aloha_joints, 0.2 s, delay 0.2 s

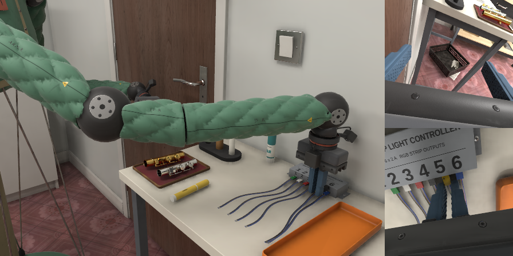R joints 56 9 -36 44 34 -92 -27, 1021 -177 868, -1 0 -100, 69 -72 -1, 9. L joints -30 31 10 120 -82 44 -63, 510 331 872, 64 -72 -26, -71 -68 16, 110. Torso joints 821. Camera 805 -964 1328, -11 93 -36, 99 12 0
[-0.517, 0.537, 0.173, 2.094, -1.423, 0.763, -1.100, 1.00, 0.979, 0.159, -0.634, 0.770, 0.602, -1.605, -0.467, 0.08, 0.821]

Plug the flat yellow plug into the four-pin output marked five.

[-0.516, 0.537, 0.173, 2.093, -1.423, 0.763, -1.100, 1.00, 0.986, 0.150, -0.632, 0.752, 0.601, -1.586, -0.470, 0.04, 0.821]
